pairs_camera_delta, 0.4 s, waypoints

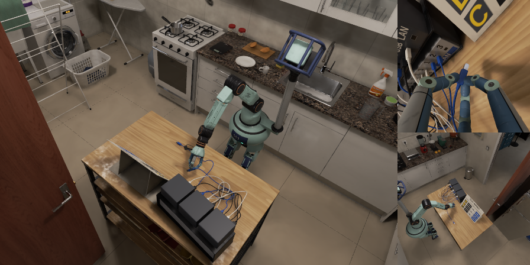R -42 231 1822, -34 94 4, 21 3 98, 6, tips 0 -17 146, 5 5 144, -5 6 142. Base. Camera 1574, 6 -69 -72

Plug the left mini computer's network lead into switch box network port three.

position x=-10 y=+30 z=-10 rotation rx=-21.5 ry=-7.7 rz=-12.0 grip=+6 thumb thumb_x=+0 thumb_y=+23 thumb_z=-13 index index_x=-22 index_y=-16 index_z=-19 middle middle_x=+17 middle_y=-13 middle_z=-14 | base forward=+0 left=+0 turn_left=+0.0
